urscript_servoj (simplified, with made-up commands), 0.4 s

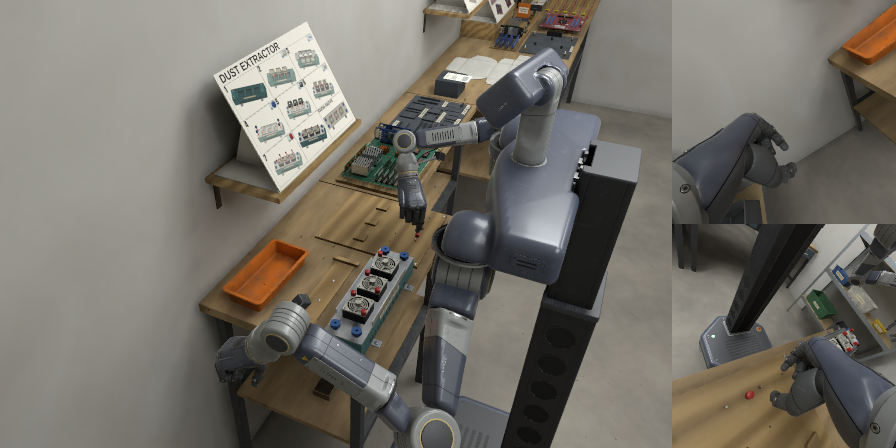R joints 73 82 -101 97 117 -89 -105, 330 -270 71, 0 1 -100, -59 81 1, 21, tips 15 22 124, 15 72 126, 6 44 74, -10 40 66, -21 39 60. L joints 93 59 -61 101 65 -84 -7, 418 464 153, -1 0 -100, -100 1 1, 11, tips 15 -29 125, 15 -65 126, 7 -44 74, -10 -40 66, -21 -39 60. Torso joints 552. Base. Camera -69 1030 1064, 36 -72 -59, -90 -45 -1
right: servoj([1.2728, 1.4263, -1.7606, 1.6861, 2.0464, -1.5453, -1.8285])
right: rq_move(200)
right: set_thumb([0.015, 0.022, 0.124])
right: set_index([0.015, 0.072, 0.126])
right: set_middle([0.006, 0.044, 0.074])
right: set_ring([-0.010, 0.040, 0.066])
right: set_little([-0.021, 0.039, 0.060])
left: servoj([1.6174, 1.0302, -1.0649, 1.7640, 1.1409, -1.4664, -0.1304])
left: rq_move(227)
left: set_thumb([0.015, -0.029, 0.125])
left: set_index([0.015, -0.065, 0.126])
left: set_middle([0.007, -0.044, 0.074])
left: set_ring([-0.010, -0.040, 0.066])
left: set_little([-0.021, -0.039, 0.060])
set_torso([0.552])
set_base([0.000, 0.000, 0.0000])

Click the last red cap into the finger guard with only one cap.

right: servoj([1.2470, 1.4019, -1.8260, 1.5712, 1.9869, -1.6121, -2.0512])
right: set_thumb([0.015, 0.022, 0.125])
right: set_ring([-0.010, 0.040, 0.065])
left: rq_move(228)
left: set_thumb([0.016, -0.029, 0.124])
set_base([0.000, 0.000, 0.0002])
